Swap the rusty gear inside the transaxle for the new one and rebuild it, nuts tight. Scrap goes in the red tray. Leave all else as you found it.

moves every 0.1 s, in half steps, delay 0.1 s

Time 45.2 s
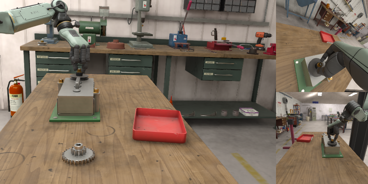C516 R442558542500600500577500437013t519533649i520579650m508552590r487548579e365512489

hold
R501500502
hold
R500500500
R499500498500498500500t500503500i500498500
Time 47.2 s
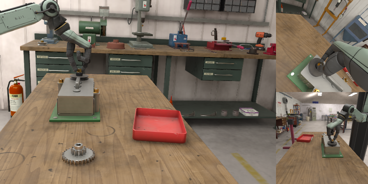C516 R442559542500600500592500540002t519541648i521571650m508552581r487549572e354519469

R499500498502444499500m500500496r500501497
R500500500500444500500
R500500500501444502500
R499500498501442502500m500502499r500502499
R499500498501438502500
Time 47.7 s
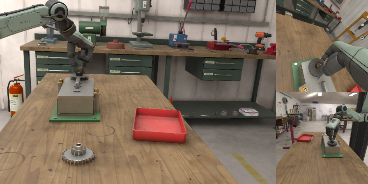C516 R442559542500600500558500581002t519541648i521571650m508552577r487550569e357518468

R500500500501436502500
R500500500501432502500
R500500500500428500500
R502500499500426500500
R502500499501422502500
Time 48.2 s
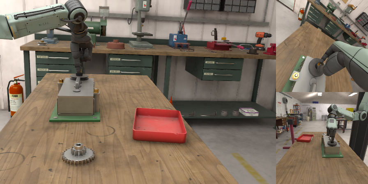C516 R442559542501600500497500600003t519541648i521571650m508554576r487552568e370515472

R500500500499420502500
R500500500498418501500
R500500500498416501500
R500500500498418501500
R500500500499438502500
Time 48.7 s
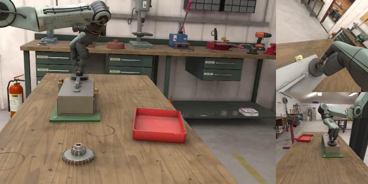C516 R442559542500600501423500564003t519541648i521571650m508554576r487552568e393502485

R500500500499470502500
R500500500498492501500
hold
R500500500
R500500500500502500500t501505499i501494499
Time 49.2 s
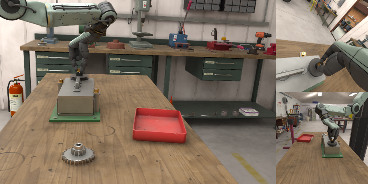C516 R442559542500600500415499553003t519541648i521571650m508554576r487552568e396499488

R500498500500506500500t501500500i500500501
R500498500500512500500t500499500i500501500
R500500500500518500500
R500500500500536500500t500499500i500501499
R500500500500560500500
